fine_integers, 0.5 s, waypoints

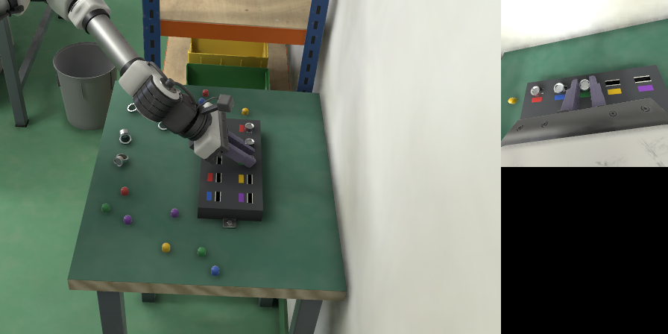R 841 -36 846, 78 -10 -62, -13 -99 0, 19. Camera 577 -927 1701, 21 69 -69, 97 -22 8
84125,-3600,84583,27729,-1797,13403,1928

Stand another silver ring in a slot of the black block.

84121,-3602,84538,27732,-1805,13406,2627
